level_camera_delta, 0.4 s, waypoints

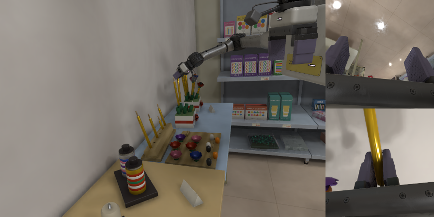R 71 222 1383, -76 60 25, -46 -22 -86, 13. L 298 59 507, 0 100 0, -1 0 100, 94. Base. Camera 525, -3 30 95, 100 9 0

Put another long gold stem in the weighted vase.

R500511498500500500498 B500500500
